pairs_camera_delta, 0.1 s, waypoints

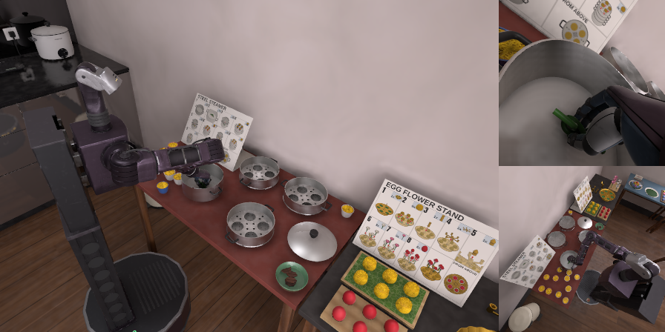R -229 92 1535, -4 79 61, 83 -31 46, 14, tips 13 24 104, 20 51 105, 5 51 105, -9 35 47, -18 35 43. Base. Camera 1044, 4 -79 -61

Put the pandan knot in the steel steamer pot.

position x=+0 y=+1 z=+0 rotation rx=-0.1 ry=+0.0 rz=+0.3 grip=-1 thumb thumb_x=+0 thumb_y=-1 thumb_z=+0 index index_x=+0 index_y=+0 index_z=+0 middle middle_x=+0 middle_y=+0 middle_z=+0 ring ring_x=+1 ring_y=-1 ring_z=+1 little little_x=+0 little_y=+0 little_z=+0
